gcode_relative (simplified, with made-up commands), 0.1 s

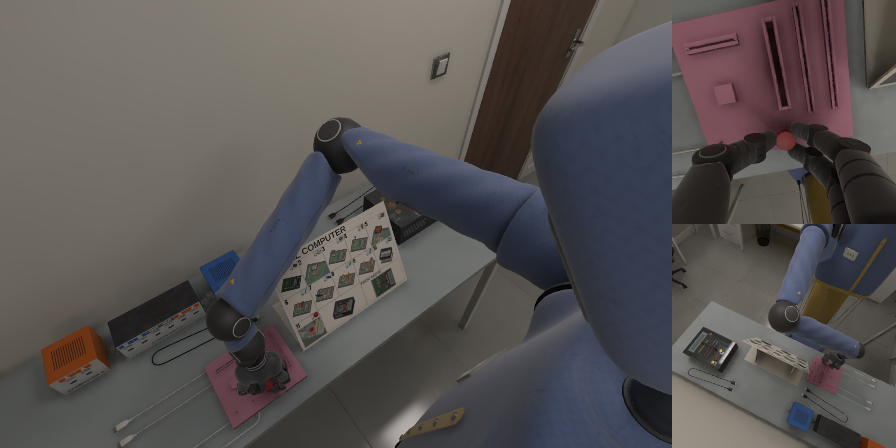R 530 136 48, 0 -1 -100, -33 -94 0, 14, tips 0 -20 176, 15 17 178, -15 16 178. Base. Camera 135 196 1065, 52 -42 -74, -65 -76 -3

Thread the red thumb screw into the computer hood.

G91 G1 X-2.8 Y-14.0 Z8.7 A0.0 B0.0 C0.0 S0.0
